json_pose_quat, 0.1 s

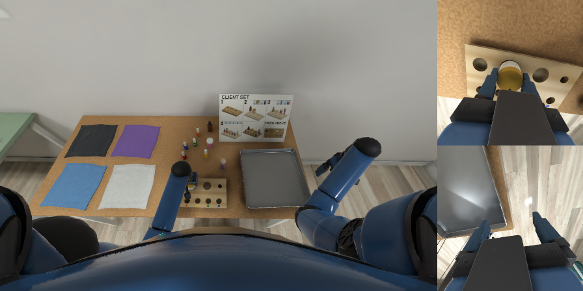R 395 -512 187, 0 0 -100, 0 -100 0, 94. L 387 147 69, 11 0 -99, 0 -100 0, 52. Base. Head 0 58. Camera 99 0 897, 53 0 -85, 0 -100 0
{"right": {"position": [0.395, -0.512, 0.187], "rotation": [0.000, -1.000, 0.000, 0.000], "gripper": 0.094}, "left": {"position": [0.387, 0.147, 0.069], "rotation": [0.001, 0.999, 0.000, 0.053], "gripper": 0.052}, "base": [0.000, 0.000, 0.000], "head": [0.000, 1.011]}

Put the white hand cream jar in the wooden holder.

{"left": {"position": [0.386, 0.147, 0.064], "gripper": 0.042}, "head": [-0.001, 1.011]}
